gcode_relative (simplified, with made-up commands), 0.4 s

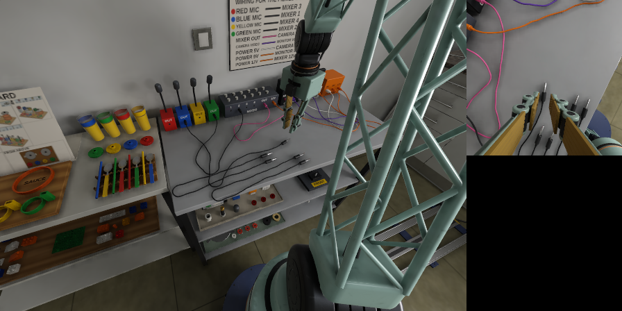R 554 -285 105, 2 -5 -100, -96 -28 -1, 25. Base. Head -22 47. Camera 54 181 607, 63 -25 -74, -37 -93 0

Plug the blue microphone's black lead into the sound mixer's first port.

G91 G1 X-1.4 Y5.3 Z-20.6
